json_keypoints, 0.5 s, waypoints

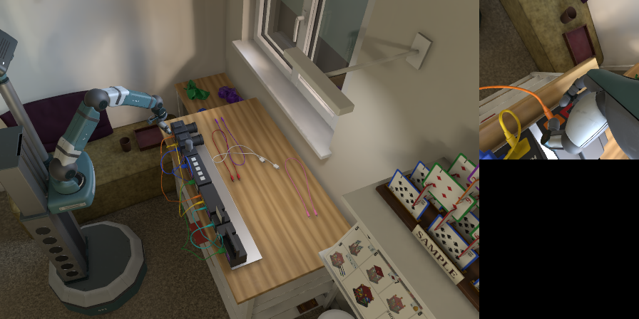R 559 294 856, 42 -44 -79, -24 79 -56, 15, tips 19 26 106, 17 68 107, 7 44 69. Base. Camera 458 -1234 2351, 21 63 -75, 96 -28 4
{"arm": {"points": [508.0, 346.7, 951.8, 562.9, 280.6, 866.1, 554.6, 308.2, 846.6], "thumb": [18.8, 26.3, 106.3], "index": [17.1, 67.9, 107.4], "middle": [6.5, 44.4, 68.9]}, "base": [0.0, 0.0, 0.000]}

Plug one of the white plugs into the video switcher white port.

{"arm": {"points": [476.0, 282.7, 1000.2, 522.0, 212.6, 912.7, 518.8, 241.1, 894.7], "thumb": [17.3, 26.5, 106.3], "index": [17.2, 66.7, 107.5], "middle": [6.6, 43.3, 73.9]}}
